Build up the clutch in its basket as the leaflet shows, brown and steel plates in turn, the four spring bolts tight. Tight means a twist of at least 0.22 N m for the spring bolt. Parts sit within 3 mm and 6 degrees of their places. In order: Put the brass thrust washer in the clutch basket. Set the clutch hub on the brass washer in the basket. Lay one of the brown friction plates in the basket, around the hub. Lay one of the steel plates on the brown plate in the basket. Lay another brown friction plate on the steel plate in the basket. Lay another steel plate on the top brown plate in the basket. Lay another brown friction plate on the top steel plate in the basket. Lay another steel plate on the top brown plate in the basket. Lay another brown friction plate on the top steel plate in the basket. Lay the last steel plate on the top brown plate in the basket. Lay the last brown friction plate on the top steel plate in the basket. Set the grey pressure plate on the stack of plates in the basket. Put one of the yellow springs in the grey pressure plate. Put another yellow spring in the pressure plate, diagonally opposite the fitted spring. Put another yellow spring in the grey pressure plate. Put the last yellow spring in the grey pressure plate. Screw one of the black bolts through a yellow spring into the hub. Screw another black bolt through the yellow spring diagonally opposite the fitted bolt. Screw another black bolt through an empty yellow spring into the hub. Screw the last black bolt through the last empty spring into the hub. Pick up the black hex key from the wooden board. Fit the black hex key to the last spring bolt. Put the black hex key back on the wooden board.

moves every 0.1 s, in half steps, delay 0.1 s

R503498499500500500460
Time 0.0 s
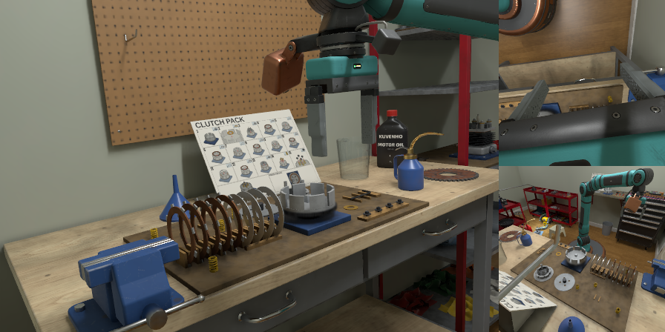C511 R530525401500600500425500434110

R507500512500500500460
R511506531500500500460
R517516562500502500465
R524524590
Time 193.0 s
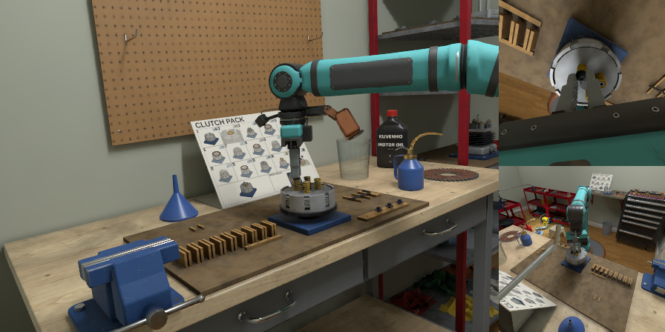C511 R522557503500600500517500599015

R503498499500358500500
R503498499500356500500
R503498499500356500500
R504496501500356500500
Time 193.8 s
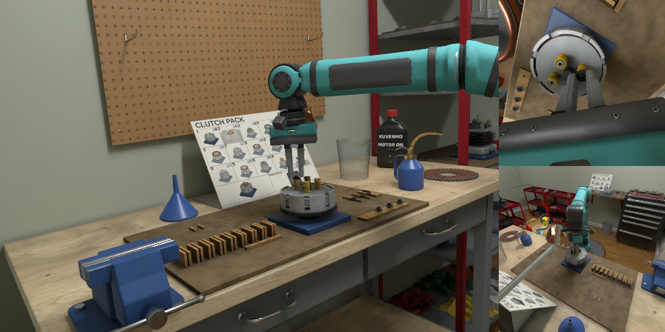C511 R522557503501600499400501502015

R503498499502354501500
R502496501500354500500
R502498501500356500500
R503498499499356502500
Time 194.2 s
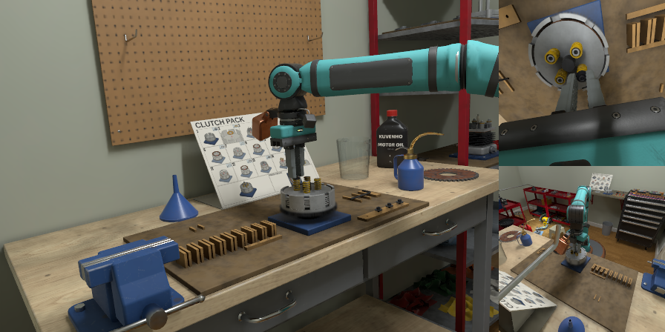C511 R522557503501600500424501435015

R503498499499356502500
R503496499499356502500
R503496499499356502500
R503496499500356500500
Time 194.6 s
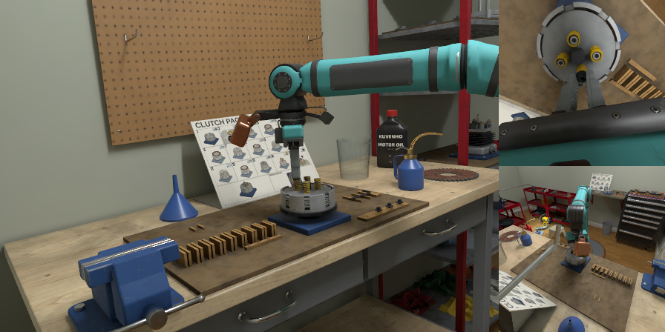C511 R521557503500600501507501400015

R504496501500356500500
R503498499500356500500
R503498499498354499500
R503498499498354499500
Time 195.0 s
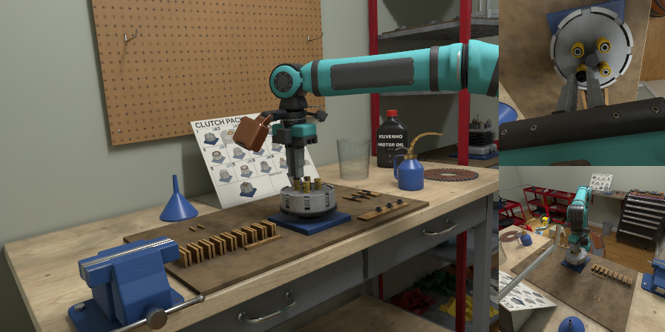C511 R522557503500600501572501430015

R502496501498356499500
R502496501500376500500
R503498499500420500500
R503498499
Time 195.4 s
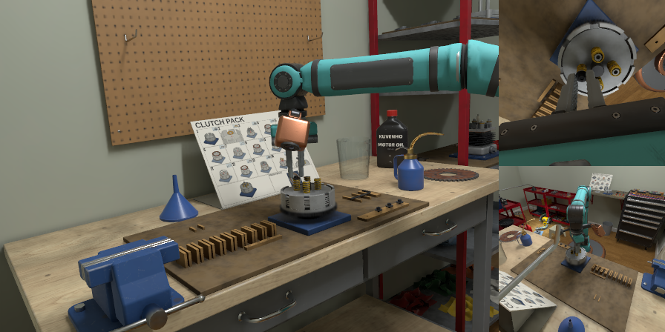C511 R521557503500600500600500504015

hold
hold
hold
R503498499500500500485
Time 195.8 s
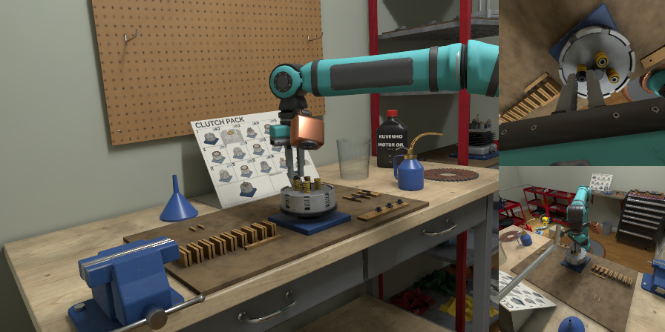C511 R521557503500600500598500521015

hold
hold
hold
R503498499500506500500
R503498499500542500500
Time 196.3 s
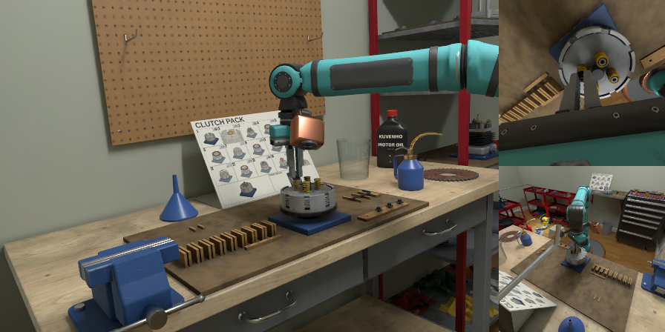C511 R521557503500600500598500521008

R503498499500586500500
R503498499500622500500
R503498499499638502500
R503498499501642503500
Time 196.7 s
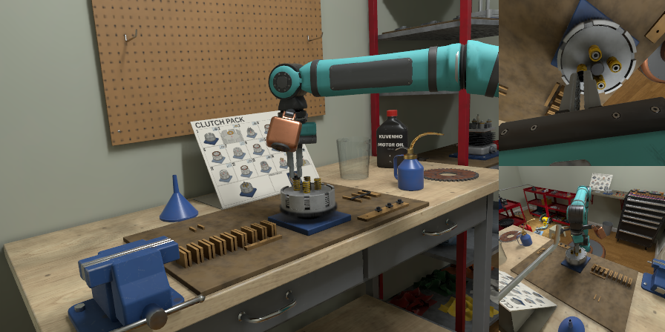C511 R521557503500600500593500463008

R503498499502644501500
R503498499502644501500
R503498499500644500500
R503498499502644501500
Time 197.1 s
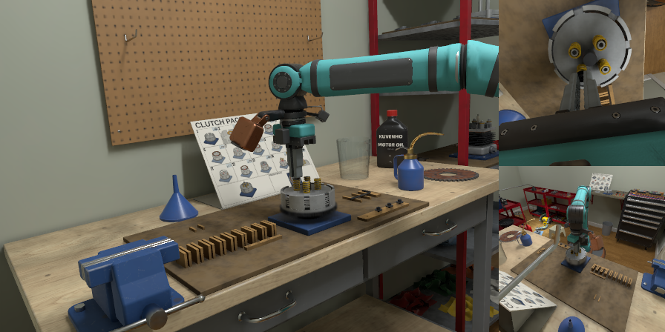C511 R521557503500600500545500411008

R503498499502644501500
R503498499502644501500
R504498501502644501500
R504498501500644500500
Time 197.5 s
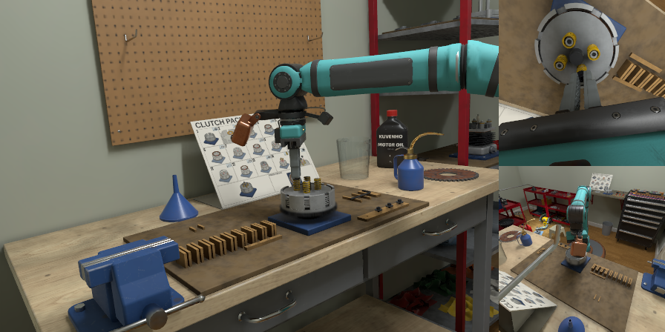C511 R522557503500600500456500410008

R503498499500646500500
R503498499501646498500
R503498499501644498500
R504498501501644498500
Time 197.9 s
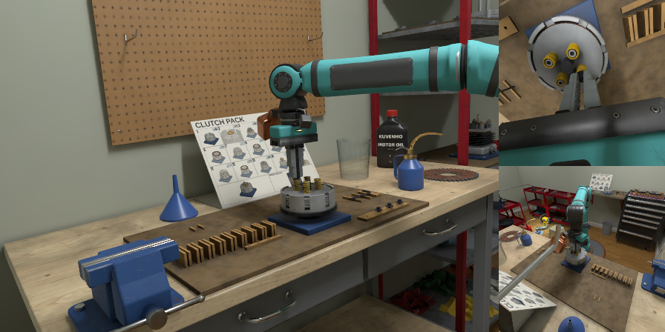C511 R521557503500600500404500473008

R504498501501644498500
R504498501501644498500
R504498501501644498500
R504498501498644499500
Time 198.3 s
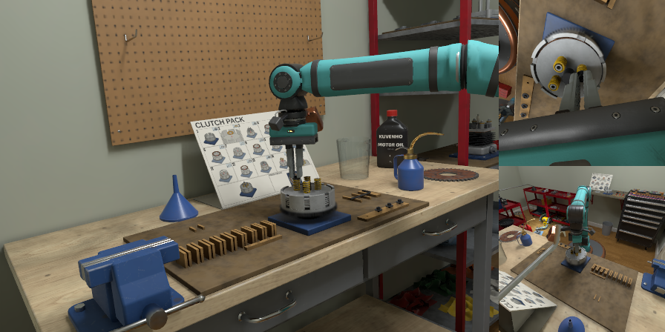C511 R521557503500600500415500552008

R504498501498646499500
R504498501498646499500
R504498501499644497500
R504498501498642499500
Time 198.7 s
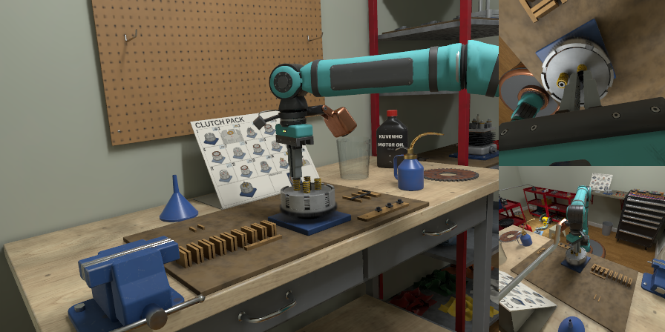C511 R521557503500600500482500598008

R504498501498612499500
R504498501500568500500
hold
hold
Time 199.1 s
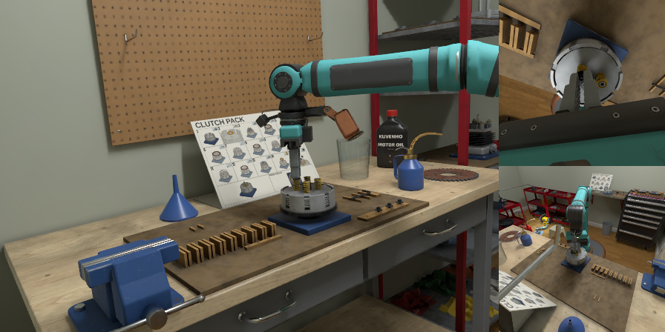C511 R521557503500600500529500596008

hold
hold
R504498501500498500510
R504498501500498500507
hold
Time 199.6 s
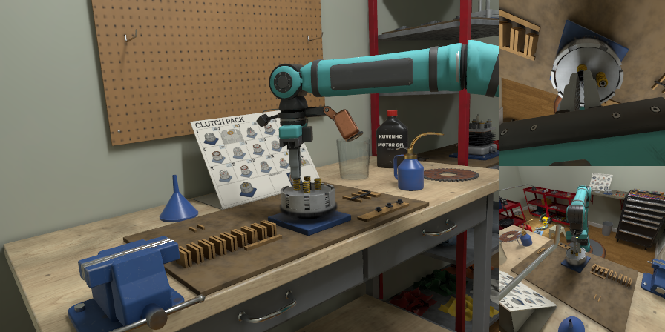C511 R521557503500600500531500595016

hold
R501498498500486500500
R503498499500444500500
R503498499500402500500
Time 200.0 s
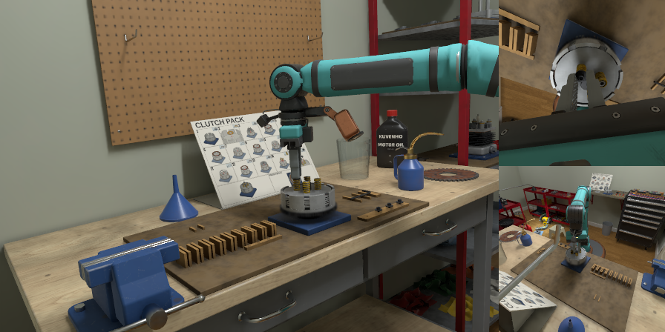C511 R522557503500600500529500596015

R503496499500372500500
R503496499500360500500
R503496499500356500500
R503498499500356500500
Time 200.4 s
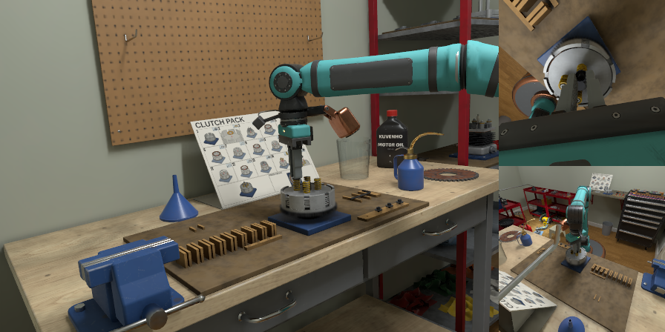C511 R522557503500600499458501591015

R503498499502356501500
R503498499502356501500
R503496499502356501500
R503496499500356500500
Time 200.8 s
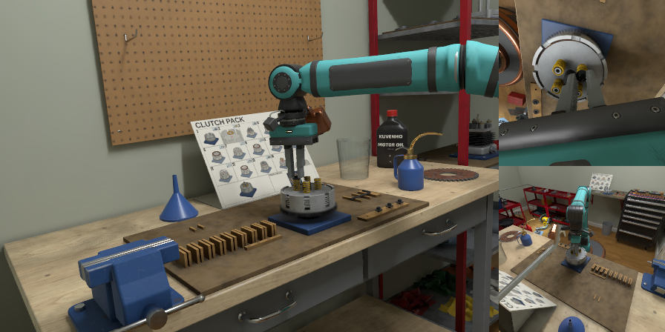C511 R522557503501600500405501530015

R503498499500356500500
R503498499499354502500
R503498499499354502500
R503496499499356502500
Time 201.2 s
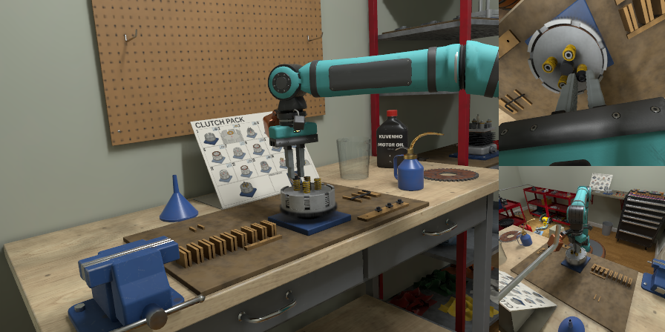C511 R522557503501600500409501459015

R502496501499356502500
R502498501499356502500
R503498499499356502500
R503498499500356500500
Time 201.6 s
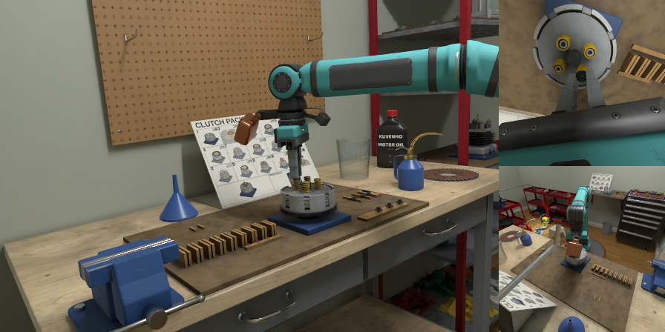C511 R521557503500600500479500402015

R503496499500356500500
R503496499500356500500
R504496501499356502500
R504498501497354501500
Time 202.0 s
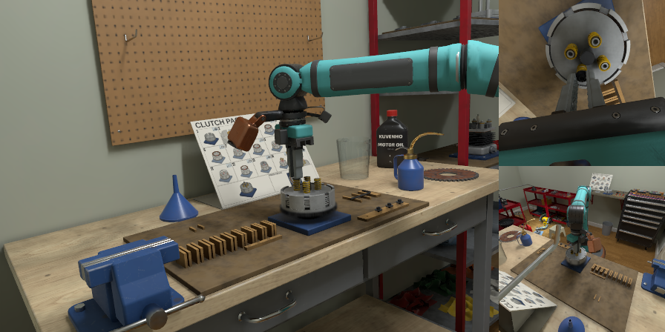C511 R521557503500600501549501413015

R503498499498354499500
R503498499500356500500
R503498499500364500500
R503496499500402500500
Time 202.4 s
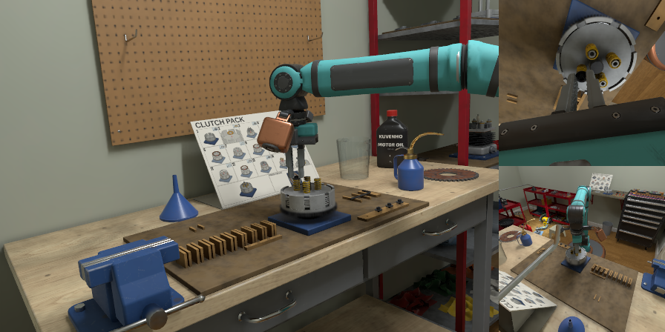C511 R521558503500600500598500478015

R502496501500446500500
hold
R503498499
hold
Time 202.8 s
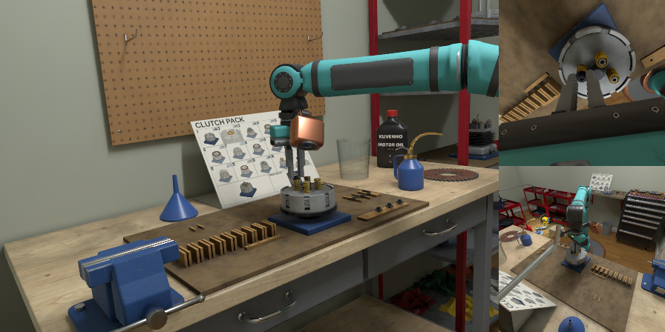C511 R521557503499600500598501521015

hold
R503496499500500500485
hold
hold
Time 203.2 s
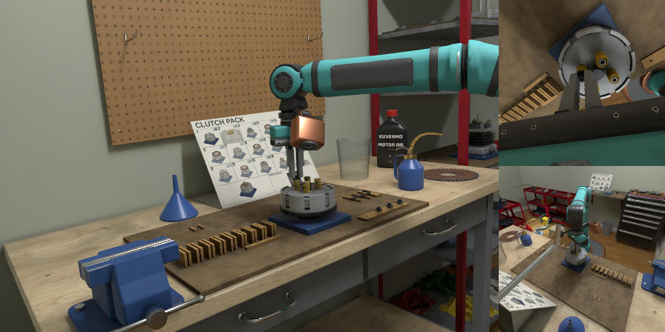C511 R521557503499600500598501521008

hold
R503498499500524500500
R503498499500568500500
R503498499500610500500
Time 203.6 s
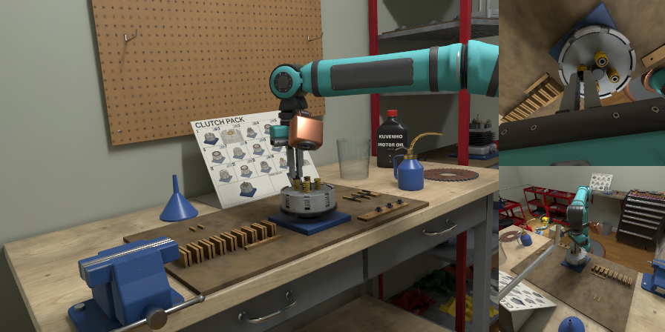C511 R521557503500600500599500514008

R503498499500632500500
R503498499500640500500
R503498499500642500500
R503498499502644501500
